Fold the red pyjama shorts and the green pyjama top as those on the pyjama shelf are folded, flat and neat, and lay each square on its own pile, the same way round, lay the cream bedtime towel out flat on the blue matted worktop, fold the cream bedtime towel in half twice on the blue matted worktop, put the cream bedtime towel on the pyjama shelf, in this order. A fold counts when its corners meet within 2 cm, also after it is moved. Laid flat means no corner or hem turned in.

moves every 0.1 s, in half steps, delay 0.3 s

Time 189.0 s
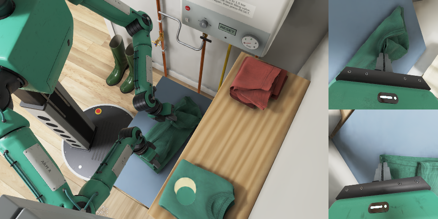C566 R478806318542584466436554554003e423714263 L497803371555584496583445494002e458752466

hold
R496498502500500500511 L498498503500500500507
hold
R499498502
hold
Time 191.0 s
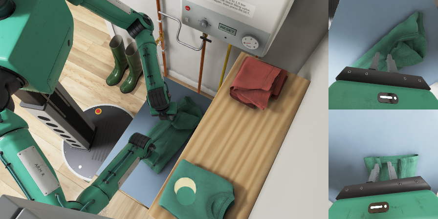C566 R470806325507600495418508557028e421707259 L490802372513599500599487497022e460751463

R497470493 L508474510
R498490499500498500503
R499498502500500500500
L498498503
R498498503
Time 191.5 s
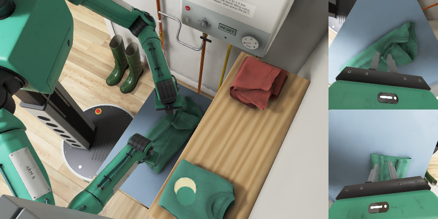C566 R469794321503600499409503542028e418699254 L493792375504600501600496507022e462748463

hold
hold
hold
hold
L525500494497488501500
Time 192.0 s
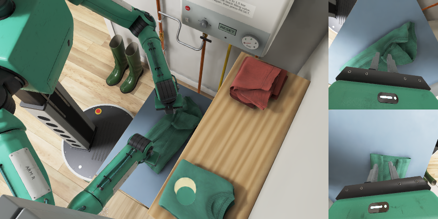C566 R469794321503600499409503542031e418699254 L493792375504600501600496507022e462748463

L549500486493476500503
L556500483494472498500
L554502487494472498500
L551502487492472497500
L547502490492470497500
L540504490494470498500
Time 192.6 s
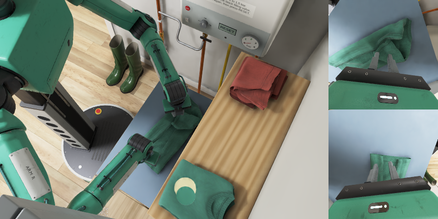C566 R469794321503600499409503542031e418699254 L503792372504600498597497523025e463747460

L534506491494472498503
L529508492492472497500
L524508496492472497503
L515508498494472498500
L509508501495472497500e495502497
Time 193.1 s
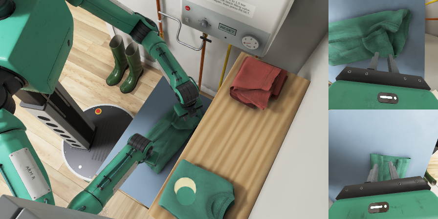C566 R469794321503600499409503542031e418699254 L515794369506600492586498551028e464747453

L502514504497480498500
L500522507498490499500
L496530507500494500500
L494534506500494500500
L494536506498494499500
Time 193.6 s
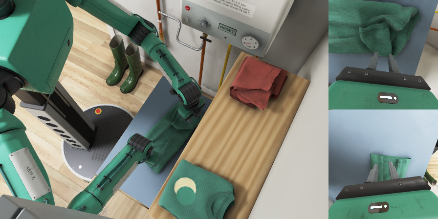C566 R469794321503600499409503542031e418699254 L518797369509599490575500567030e462748452

L494534506498496499500
L494528506500496500500
L495514504500494500500
L497488505
L498464506500496500500
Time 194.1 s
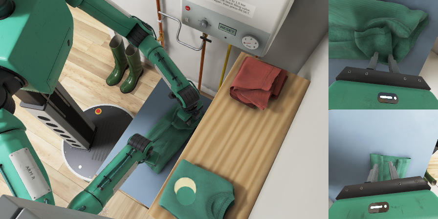C566 R469794321503600499409503542031e418699254 L517807369510599490571500570030e459751452

L500450507
L498452511500498500500
L489468521502498501500
L480484535502496504500
L469494552504496505500
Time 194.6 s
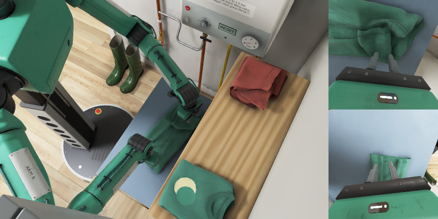C566 R469794321503600499409503542031e418699254 L517801370510599491569500573030e459751453

L463494562504498505500
L463496557504498505500
L471498546504496505500
L480506528
L489514514502500501500
